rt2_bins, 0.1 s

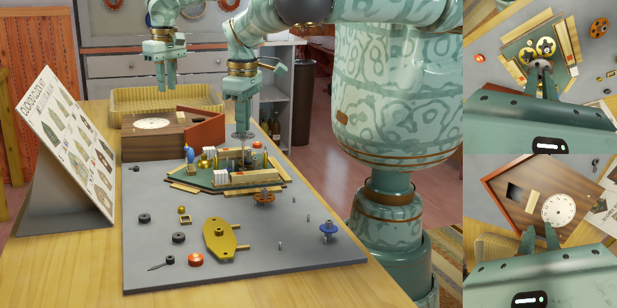R 539 -249 175, 0 0 -100, 83 56 0, 21. L 392 2 131, -1 0 -100, 63 77 -1, 12. Base. Camera 641 1027 475, -20 -91 -36, -98 21 -1

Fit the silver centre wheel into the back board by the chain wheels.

0 128 128 128 128 128 128 205 128 128 122 128 128 128 254 128 128 128
